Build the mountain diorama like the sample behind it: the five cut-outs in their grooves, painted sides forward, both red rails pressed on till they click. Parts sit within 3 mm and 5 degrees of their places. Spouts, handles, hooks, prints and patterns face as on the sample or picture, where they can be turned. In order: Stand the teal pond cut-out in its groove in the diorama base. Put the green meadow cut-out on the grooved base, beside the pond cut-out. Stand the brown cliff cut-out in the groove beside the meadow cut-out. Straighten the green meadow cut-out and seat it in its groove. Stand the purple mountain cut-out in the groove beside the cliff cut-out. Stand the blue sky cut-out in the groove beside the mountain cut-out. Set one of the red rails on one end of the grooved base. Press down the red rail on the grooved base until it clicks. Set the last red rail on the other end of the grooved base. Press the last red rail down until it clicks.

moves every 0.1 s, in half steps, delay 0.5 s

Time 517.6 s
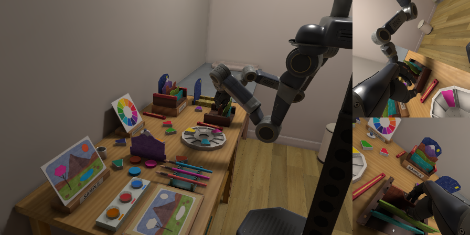C525 R567638598494600500409495542014t515532625i524561626m506561625r490541562l478539556e667615600 L556619554478593530433507426013t515467625i524440625m506439626r490460566l479461559e597621493

R513476487514500499500r500499501
R518488486516502500500
R518492484518502500500
R518492484518500500500e502502496
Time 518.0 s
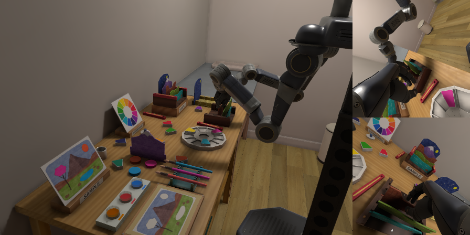C525 R567634598494600500409494542015t515532625i524562625m506562625r490541565l478539558e665614602 L556619554478593530433507426013t515467625i524440625m506439626r490460566l479461559e597621493

R518492484518500500500e504502496
R518492486516502502500e503504494
R515494488514502501500
R511496491510500501500
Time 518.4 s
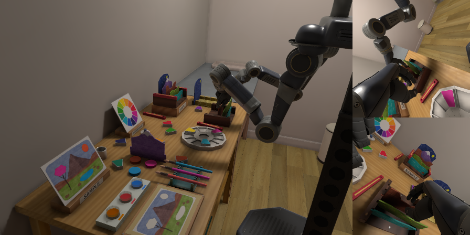C525 R570629596494599511410490542018t515531625i524563625m506564625r490540566l479539559e665614601 L556619554478593530433507426013t515467625i524440625m506439626r490460566l479461559e597621493

hold
R502502498
R502502500
hold
